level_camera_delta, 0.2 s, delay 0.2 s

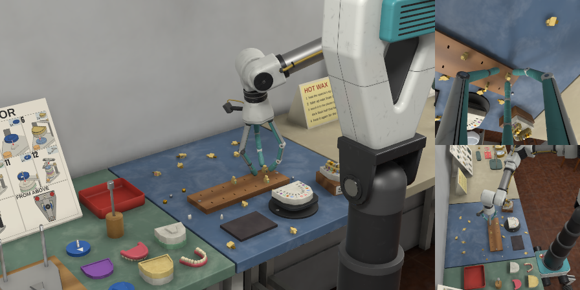R 114 835 1678, 11 99 8, 79 -14 59, 33, tips 0 -28 202, 18 10 199, -17 10 199. Base. Camera 869, 0 42 91, 100 1 0

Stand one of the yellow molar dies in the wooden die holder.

R500503500491500512498t500504499i500500500m500500500 B500500500
